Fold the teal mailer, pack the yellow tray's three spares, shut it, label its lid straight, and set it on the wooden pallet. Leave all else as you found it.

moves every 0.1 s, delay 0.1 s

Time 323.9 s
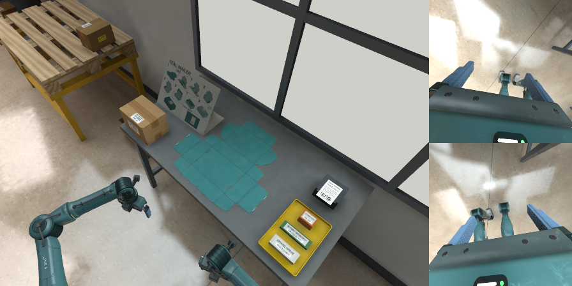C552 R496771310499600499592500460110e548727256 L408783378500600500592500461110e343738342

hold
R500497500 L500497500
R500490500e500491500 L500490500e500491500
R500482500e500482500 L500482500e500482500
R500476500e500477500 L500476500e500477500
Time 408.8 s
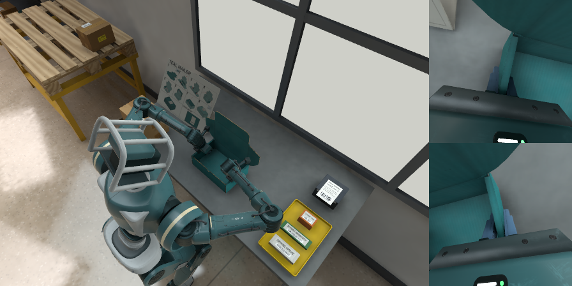C552 R525803431529591528569500427013e545738350 L485806476529592527570499429009e403738494

R498499501500500500494
R498499501500500500495
R498499502500500500495
R498498502500500500495
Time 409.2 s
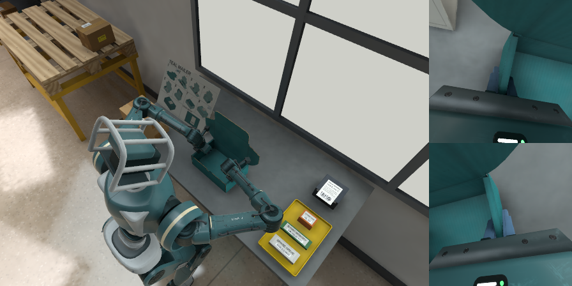C552 R525803431530591528569500428010e545738351 L485806476529592527570499428009e403738494

hold
hold
hold
R499505501501500501508
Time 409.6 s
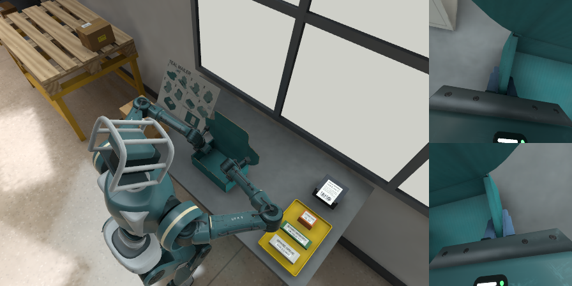C552 R525803431530591527569499428010e545738351 L485806476529592527570499428009e403738494

R499510500e499503501
R500513499499500500500e499501504
R500512499497500498500e499504506
R501513498496501497500e498505509
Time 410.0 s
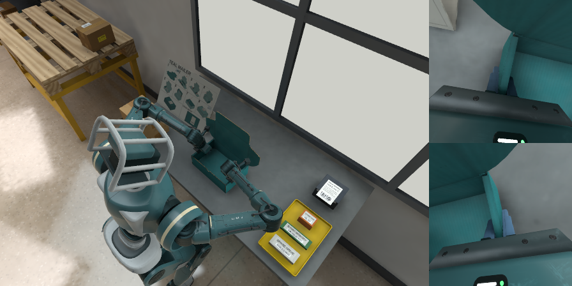C552 R526806431530591527570498428010e544739351 L485806476528592528570500429009e404738494

R502514498496501496500
R503514497495501495500
R504514496494502494510
R504514495493502493500
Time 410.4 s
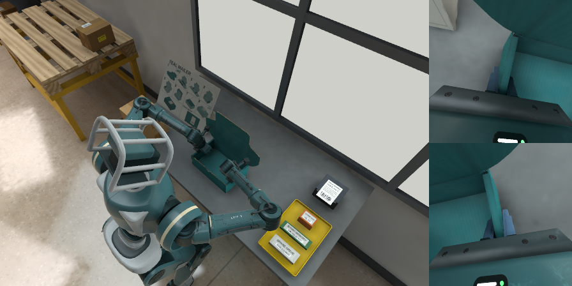C552 R526807430533591523570493429017e544738354 L485806476528592528570500429009e404738494

R504513496494502494500
hold
hold
R502513499499501496490
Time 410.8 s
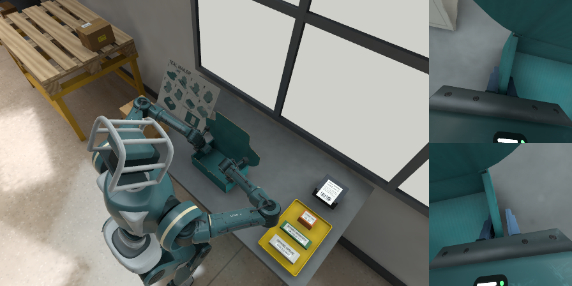C552 R526807429536591520569488429022e544738355 L485806476528592528570500429009e404738494

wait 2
R504513497498503496500
hold
R504513497498503496495
hold
R504512497499502496500
